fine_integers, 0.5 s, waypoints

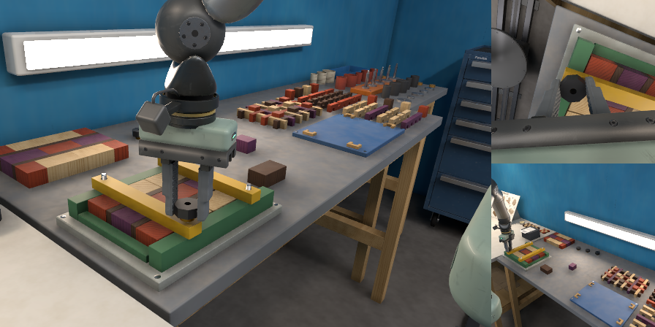R 439 332 83, 0 0 -100, 91 42 0, 32. Base. Camera 100 682 351, 54 -75 -38, -79 -60 7
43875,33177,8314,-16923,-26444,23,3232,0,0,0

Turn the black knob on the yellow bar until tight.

43929,32915,8401,-28807,-12442,-6,0,-1,-4,0
